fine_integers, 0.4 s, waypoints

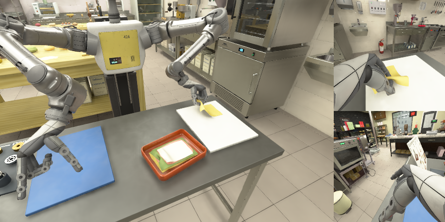R 839 -332 175, 62 13 -77, 19 -98 -1, 74, tips 9 -10 133, 17 112 134, 7 47 80, -11 44 71. L 558 300 66, 58 -5 -81, -8 -100 0, 0, tips 18 -41 123, 19 -59 124, 7 -47 73, -11 -44 64. Base. Camera 1183 -170 550, -76 33 -57, 40 91 -1
83903,-33189,17503,-28766,-2725,-10349,7384,876,-1019,13269,1682,11243,13425,653,4727,8039,-1070,4356,7117,55766,29990,6571,29605,-1185,9602,0,1809,-4137,12276,1930,-5937,12388,698,-4684,7277,-1112,-4412,6419,0,0,0

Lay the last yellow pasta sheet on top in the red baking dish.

83885,-33194,17471,-28777,-2730,-10343,7368,856,-1018,13266,1692,11180,13469,704,4745,7970,-1074,4364,7082,56958,29016,15088,29610,-1178,9617,0,1866,-4713,12052,2020,-5453,12168,696,-4782,7134,-1113,-4555,6248,-10,-13,1
